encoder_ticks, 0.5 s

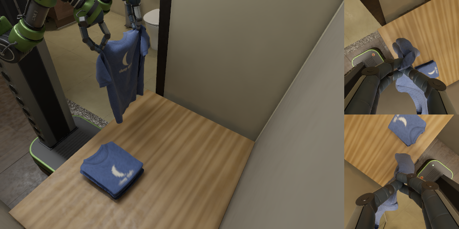R joints -23 18 127 9 -97 164, 524 -24 475, 17 0 -99, -74 -66 -13, 0, tips 0 -7 144, 12 0 146, -12 1 146. L joints 2 14 133 22 -101 157, 524 196 476, 17 0 -99, 83 -53 15, 0, tips 0 8 146, 12 -4 147, -12 -4 146. Torso joints 832. Base. Camera 1077 -507 903, -30 61 -73, 85 52 9
1784,2254,3488,2145,939,3918,0,0,-7,144,12,0,146,-12,1,146,2073,2205,3565,2299,894,3839,0,0,8,146,12,-4,147,-12,-4,146,832,0,0,2048

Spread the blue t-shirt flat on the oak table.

1748,2193,3526,2140,926,3950,0,0,24,123,12,-26,130,-12,-24,130,2092,2131,3615,2311,873,3831,0,0,-27,121,12,24,130,-12,22,130,832,0,0,2048
